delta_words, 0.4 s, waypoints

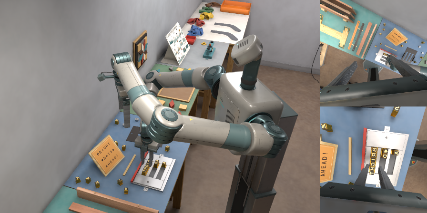R -38 1285 1276, 0 100 -2, 94 0 -34, 36. L -132 815 1095, 0 100 0, -26 0 96, 128. Base. Camera 1359, 2 57 82, 100 -3 0

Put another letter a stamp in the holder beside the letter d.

R left 149 up 1 near 68 tipnear 5 cw 11 tipleft 3 L right 0 tipaway 0 B500500500
